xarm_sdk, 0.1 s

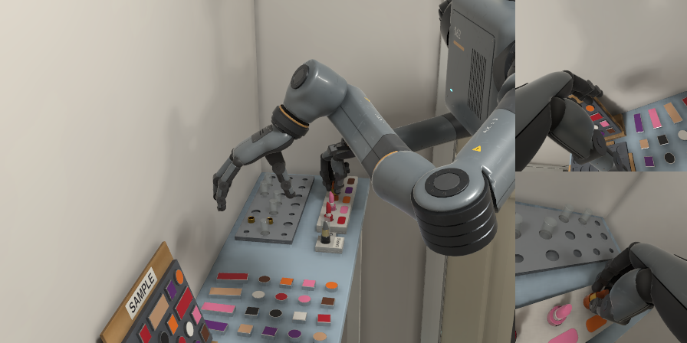R 301 -396 42, 0 1 -100, 40 -91 -1, 8, tips 17 35 123, 25 59 124, 6 59 124, -13 40 62. L 514 75 274, 0 0 -100, -100 0 0, 96, tips 17 13 122, 29 -106 123, 6 -107 125, -18 -107 121. Base. Camera 552 1168 821, -4 -91 -42, -100 6 -4
right.set_servo_cartesian([301.2, -395.8, 42.5, -179.7, -0.1, 23.8])
right.set_gripper_position(70)
right.move_thumb(16.5, 34.9, 123.3)
right.move_index(24.6, 59.2, 124.1)
right.move_middle(5.6, 59.4, 124.0)
right.move_ring(-13.2, 40.3, 61.6)
left.set_servo_cartesian([513.9, 75.3, 273.7, 180.0, 0.0, -90.0])
left.set_gripper_position(850)
left.move_thumb(16.9, 12.6, 122.0)
left.move_index(29.1, -106.0, 123.5)
left.move_middle(5.6, -106.9, 124.6)
left.move_ring(-18.0, -107.0, 121.0)
base.move(0.0, 0.0, 0.0)

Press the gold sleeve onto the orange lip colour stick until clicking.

right.set_servo_cartesian([301.3, -395.9, 49.4, -179.7, -0.1, 23.8])
right.set_gripper_position(0)
right.move_thumb(18.5, 47.9, 119.3)
right.move_index(23.7, 52.3, 121.6)
right.move_middle(5.6, 53.8, 121.0)
right.move_ring(-13.2, 40.3, 58.6)
left.set_servo_cartesian([513.8, 75.5, 273.6, 180.0, 0.0, -90.0])
